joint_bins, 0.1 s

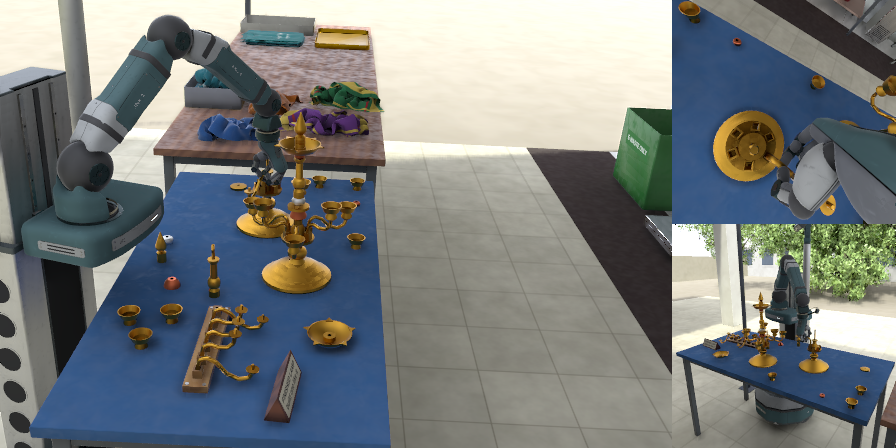R joints -65 37 93 48 68, 254 507 159, -59 6 -81, 81 -2 -59, 0, tips 16 37 105, 19 54 108, 7 45 63. Torso joints 582. Base. Camera 986 -1277 931, -25 87 -42, 96 29 4

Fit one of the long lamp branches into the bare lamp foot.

128 129 128 127 128 0 128 128 128 128 128 128 128 128 128 128 128 128 128
